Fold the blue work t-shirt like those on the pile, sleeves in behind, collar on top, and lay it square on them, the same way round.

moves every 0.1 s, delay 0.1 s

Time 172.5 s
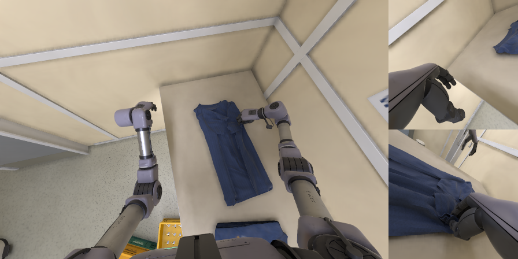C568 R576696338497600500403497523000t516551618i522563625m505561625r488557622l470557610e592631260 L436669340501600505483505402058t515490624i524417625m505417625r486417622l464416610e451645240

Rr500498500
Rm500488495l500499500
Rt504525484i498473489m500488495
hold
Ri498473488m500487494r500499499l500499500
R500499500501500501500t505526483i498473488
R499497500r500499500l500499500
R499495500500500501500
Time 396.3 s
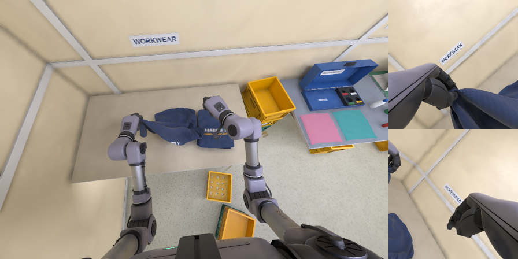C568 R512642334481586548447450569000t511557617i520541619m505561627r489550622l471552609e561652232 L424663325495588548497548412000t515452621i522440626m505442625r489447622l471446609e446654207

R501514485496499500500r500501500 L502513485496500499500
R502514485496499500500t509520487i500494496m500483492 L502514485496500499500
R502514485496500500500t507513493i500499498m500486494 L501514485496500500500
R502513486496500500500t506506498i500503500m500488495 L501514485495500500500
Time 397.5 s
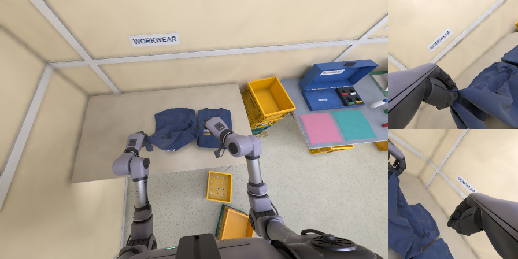C568 R514661313482594531445465576000t511552621i521548622m505558628r489551621l471552609e565654212 L426682305497595531498531405000t515451621i522440626m505442625r489447622l471446609e448653190

R501513487496500500500t500489503i501507503m500495498 L502512486496500500500
R502511488496499500500t500494501m500494497 L502511488496500500500
R501505493t500494501m500495497 L500506494
R500501499t500494502i501508503
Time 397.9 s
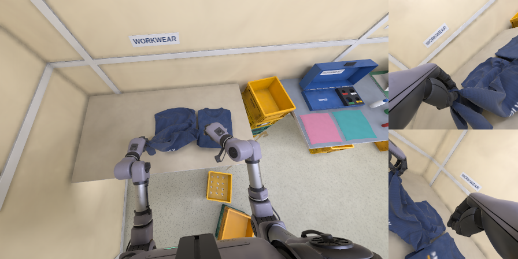C568 R515665308482595526444469577000t510551620i520547623m505557628r489551621l471552609e566653209 L427686300497596526498526403000t515451621i522440626m505442625r489447622l471446609e448653187

hold
R500500500t500494502
hold
Rt499493502i501508503m500496499
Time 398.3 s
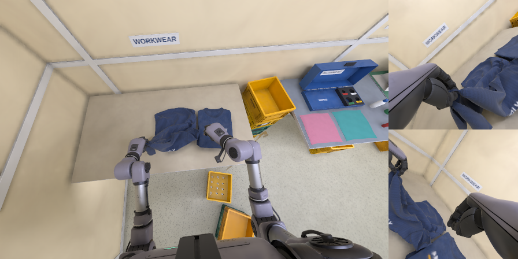C568 R515665308482595526444469577000t510551620i521548623m505557628r489551621l471552609e566653209 L427686300497596526498526403000t515451621i522440626m505442625r489447622l471446609e448653187

Rt499493502
hold
hold
hold
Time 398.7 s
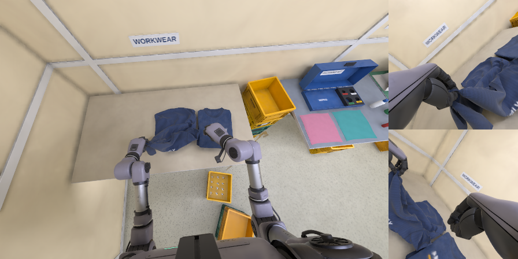C568 R515665308482595526444469577000t510547621i521555626m505555628r489551621l471552609e566653209 L427686300497596526498526403000t515451621i522440626m505442625r489447622l471446609e448653187

Ri500499500
Rt499498500i500499499
Rt499498500i500498499
hold
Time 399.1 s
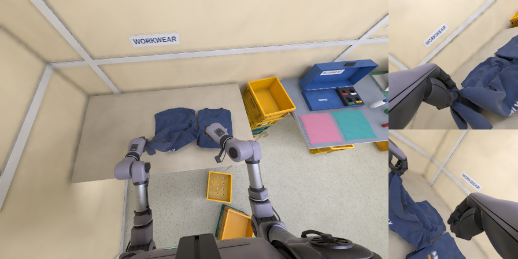C568 R515665308482595526444469577000t510546621i521555625m505555628r489551621l471552609e566653209 L427686300497596526498526403000t515451621i522440626m505442625r489447622l471446609e448653187

hold
B504499507
Ri500499500 B512498521
B522497539
Rm500498499 B530496552
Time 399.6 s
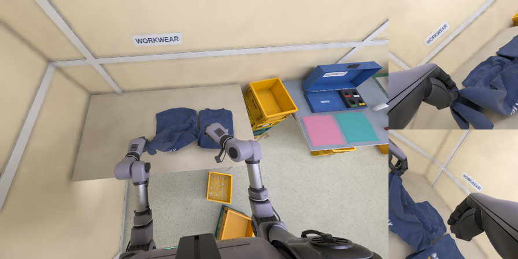C568 R515665308482595526444469577000t510545621i521554625m505555628r489551621l471552609e566653209 L427687299497597526498526403000t515451621i522440626m505442625r489447622l471446609e448653187

Rt499500501 B534496560
B533496559
B529497552
B522497540
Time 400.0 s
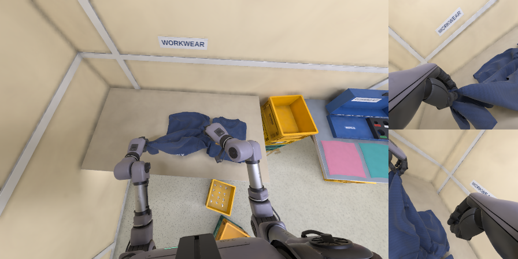C568 R515665308482595526444469577000t510545622i521553625m505555628r489551621l471552609e566654211 L427686300497596526497526403000t515451621i522440626m505442625r489447622l471446609e448653187

B512498521
hold
hold
hold
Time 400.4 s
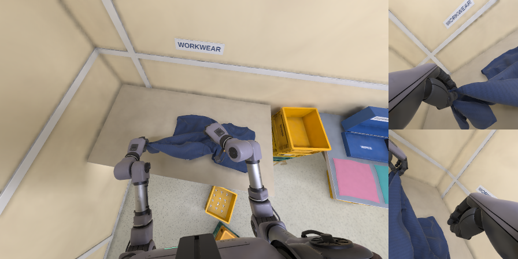C568 R515665308482595526444469577000t510545622i521553625m505555628r489551621l471552609e566653208 L427686300497597526497526403000t515451621i522440626m505442625r489447622l471446609e448653187

hold
hold
hold
hold
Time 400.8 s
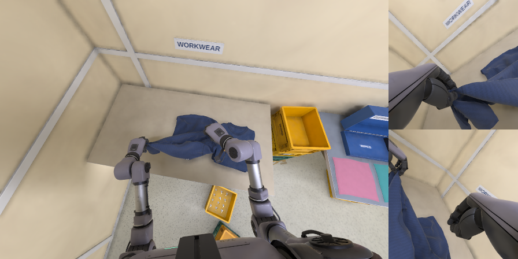C568 R515665308482595526444469577000t510545622i521553625m505555628r489551621l471552609e566653209 L427686300497597526497526403000t515451621i522440626m505442625r489447622l471446609e448653187

R500501500 L500501500
R500505500e500506500 L500505500e500506500
R500512500e500513500 L500512500e500513500
R500519500e500518500 L500519500e500518500
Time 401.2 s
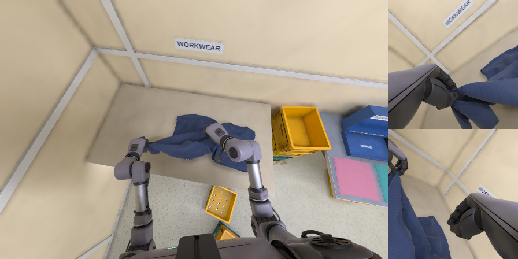C568 R515665308482595526444469577000t510545622i521553625m505555628r489551621l471552609e566653208 L427687300497596526497526403000t515451621i522440626m505442625r489447622l471446609e448652187

R500525500e499520498 L500524500e500520499
R500526500e499521498 L500526500e500521499
R500522500e500520499 L500522499e500520499
R500519500e500520500 L500519500e500520500
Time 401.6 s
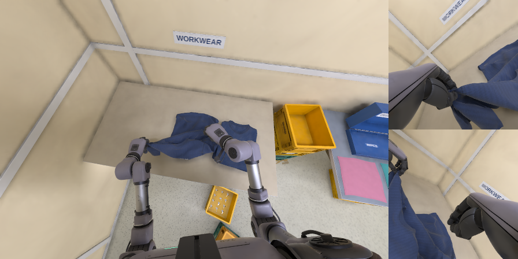C568 R515667308482595526444469577000t510545622i521553625m505555628r489551621l471552609e566653208 L427688300497597526497526403000t515451621i522440626m505442625r489447622l471446609e448653187

R500519500e500520500 L500519500e500520500
R500520500e500520500 L500521500e500520500
R500519500e500520500 L500519500e500520500
R500520500e500521500 L500520500e500521500
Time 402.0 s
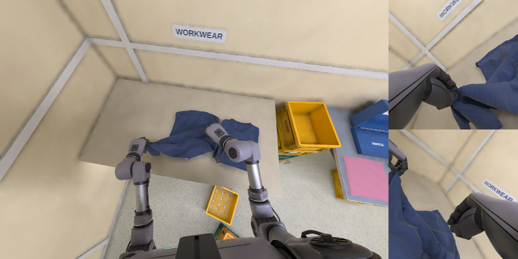C568 R515667308482595526444469577000t510545622i521553625m505555628r489551621l471552609e566653208 L427688300497597526497526403000t515451621i522440626m505442625r489447622l471446609e448653187

R500520500e500521500 L500519500e500521500
R500518500e500521501 L500518500e500521500
R500513500e501520503 L500514500e500520501
R500506500e500511502 Le500511501
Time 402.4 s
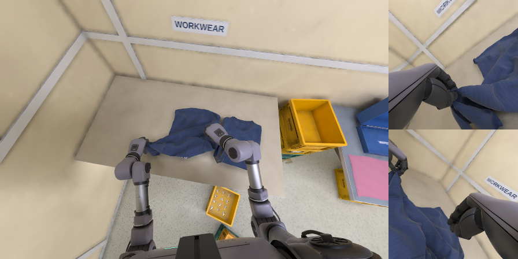C568 R515666308482595526445469577000t510545622i521553625m505555628r489551621l471552609e566652208 L427687300497596526497526403000t515451621i522440626m505442625r489447622l471446609e448652187

hold
L500500500
hold
L500501500
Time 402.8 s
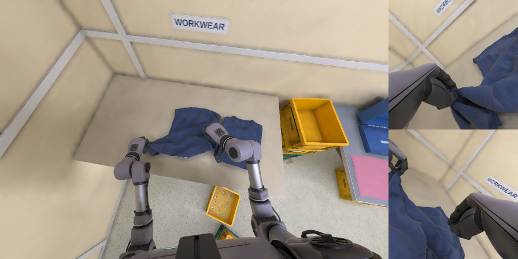C568 R515665308482595526444469577000t510545622i521553625m505555628r489551621l471552609e566653209 L427686300497596526498526403000t515451621i522440626m505442625r489447622l471446609e448653187

hold
hold
R501505503495501499500t499499500l500501500
R502510506491502499500t499498500m500499499
R502511507490502499500t499492501i500502500m500503499r500504500l499505500
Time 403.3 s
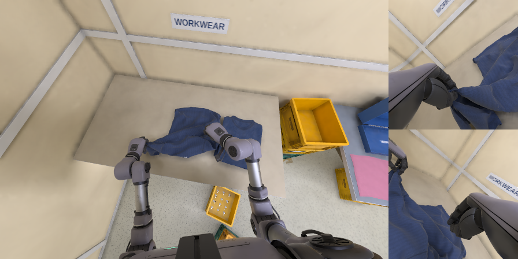C568 R515667309483596521445473579000t510545622i521553625m505555628r489551621l471552609e566654210 L427687300497597526498526403000t515451621i522440626m505442625r489447622l471446609e448653187

R502511507489502499500t499491501m500502499l499504500
R501511507489502499500t501490501i500505500m500505499r499507500l499506500
R502512507489501499500t502495501i500503500m500502500r500504500
R502512506489501498500t503495501i500505500m500504500r499506500l499505500
